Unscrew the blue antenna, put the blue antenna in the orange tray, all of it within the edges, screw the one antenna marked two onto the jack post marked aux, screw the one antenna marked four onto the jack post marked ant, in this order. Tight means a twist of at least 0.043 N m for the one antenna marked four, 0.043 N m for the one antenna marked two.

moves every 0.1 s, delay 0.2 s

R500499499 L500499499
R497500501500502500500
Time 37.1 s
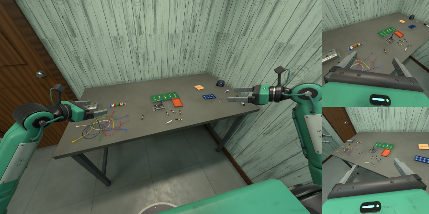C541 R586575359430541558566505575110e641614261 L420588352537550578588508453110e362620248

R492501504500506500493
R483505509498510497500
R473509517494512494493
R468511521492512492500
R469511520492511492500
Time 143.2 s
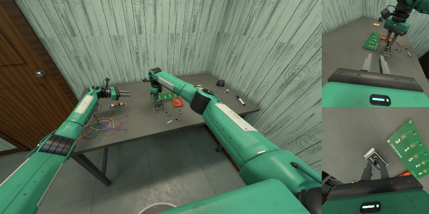C541 R490629417500600500527500596024e548574343 L440613417584534541544500410023e398600301

R500501498500483500500
R501499498501464500500
R501498499501453501500
R501499498500451501500
R501499498500451500500
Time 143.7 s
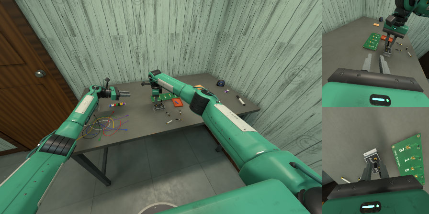C541 R490632417500600501488500599024e547575342 L440613417584534541544500410023e398600301

R501499499500452500500
R501498499500467500500
R501499498500487500500
R501499498
hold
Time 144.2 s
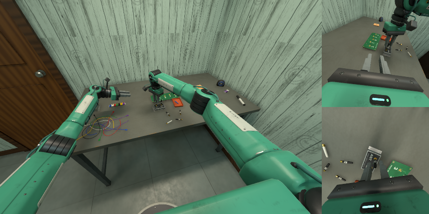C541 R490632417500600500423500564024e548574343 L440613417584534541544500410023e398600301

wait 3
R502499498
L501498498
hold
hold
R501498498500500500491 L501499499
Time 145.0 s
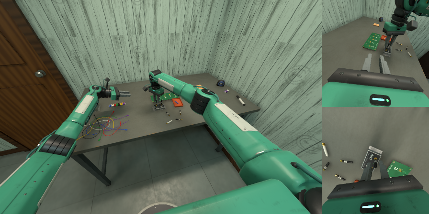C541 R491632417500600500423500564024e548574343 L440613417584534541544500410023e398600301

R501498498500500500483
R501498498
hold
hold
R501498497500503500497
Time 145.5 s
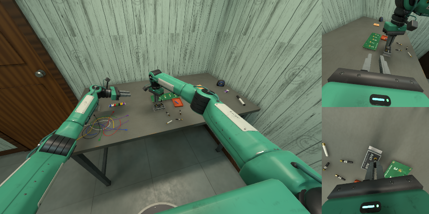C541 R490632417500600500423500564008e548574342 L441613417584534541544500410023e398600301

R501498497500521500500
R501499497500541500500
R501499497499551500500
R501499498499552500500
R501499498500552500500
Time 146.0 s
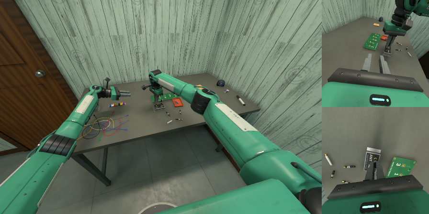C541 R490632417500600500455499589007e548574342 L441613417584534541544500410023e398600301

R501499498500552500500e493506498
R502499498500552500500
R501499498500552500500
R501499498500552500500
R501499498500552500500
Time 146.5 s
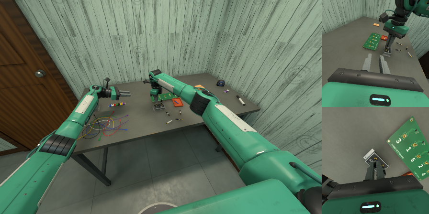C541 R490632417500600500540500592007e548576342 L440613417584534541544500410023e398600301

R502499498500551500500
R502499498500551500500
R502499498499552500500
R502499498499552500500
R502499498500552499500
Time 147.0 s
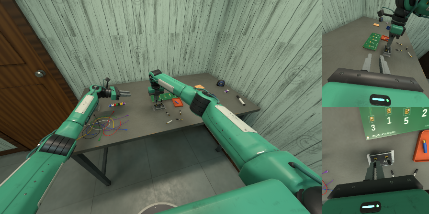C541 R490632417500600500600500509007e548577342 L441613417584534541544500410023e398600301

R502499498500552499500
R502499498500552500500
R502499498500551500500
R502499498499551500500e489504498
R503499498499552499500
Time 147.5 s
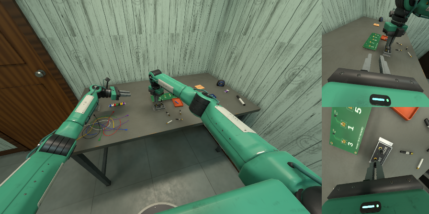C541 R490632417499600501563501422007e548578342 L441613417584534541544500410023e398600301

R503499498500552499500
R503499498500552499500
R503499498499552500500
R503499497499548500500
R503499497500530499500
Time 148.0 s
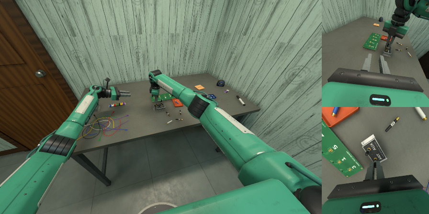C541 R490632417500600500481500402007e546580341 L441613417584534541544500410023e398600301

hold
hold
R503499497499500500500
R501499498500500500500
hold
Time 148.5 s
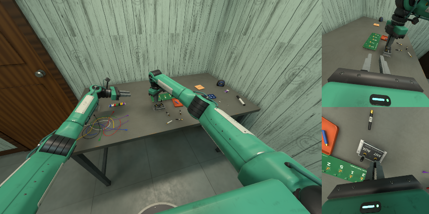C541 R490632417500600501439500421007e546581341 L441613417584534541544500410023e398600301

hold
hold
R501499498500500500500
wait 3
R501499498500500500508
hold
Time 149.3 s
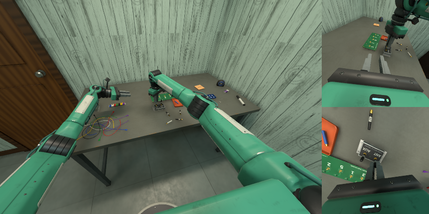C541 R490632417500600501438500421007e546581341 L440613417584534541544500410023e398600301

hold
R501499498500485500500
R502499498499462500500
R502498498500448500500
R502498498500445500500
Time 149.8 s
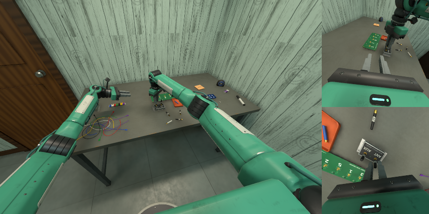C541 R490632417500600500461500408015e546580341 L440613417584534541544500410023e398600301

R501498498500445500500
R500499498500445500500
R501499498501445500500
R501499499501444500500
R501498499500444501500
